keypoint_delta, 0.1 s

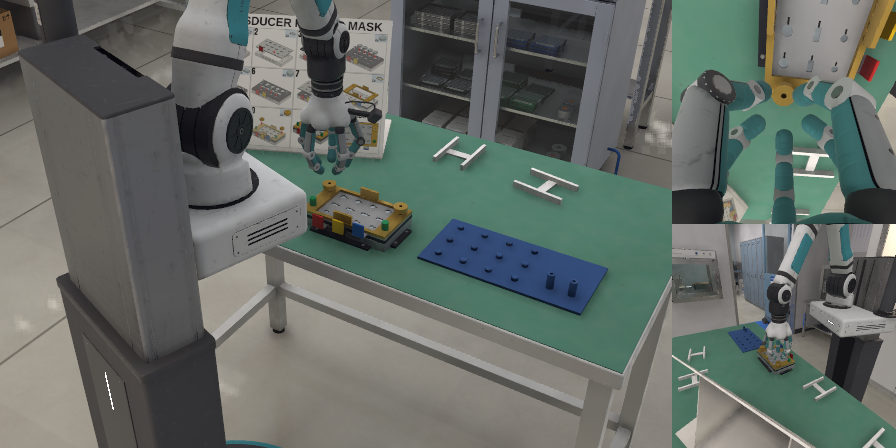R -20 817 1436, 2 100 -2, -98 1 -18, 39, tips 0 -31 147, 25 -8 147, 15 21 147, -15 21 147, -25 -8 147. Base. Camera 919, 0 56 83, 100 1 0

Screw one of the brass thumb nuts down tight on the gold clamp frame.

R499504498481500510520499496t500508497i487504494m492489494r508489494l513504494
